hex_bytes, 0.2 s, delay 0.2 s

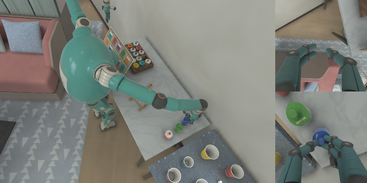R 483 1114 463, -1 100 -1, -1 1 100, 10, tips 0 -16 146, 12 14 147, -12 8 146. L -197 998 1407, -1 100 0, 1 0 -100, 25, tips 0 22 146, 12 -20 147, -12 -20 147. Base. Camera 1970, 8 85 52, 100 -9 0

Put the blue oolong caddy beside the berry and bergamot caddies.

82182E5BD80280081EFFF8008107F98007F17FA800800800800800800800800800CCC800800800800800800800800800800800800
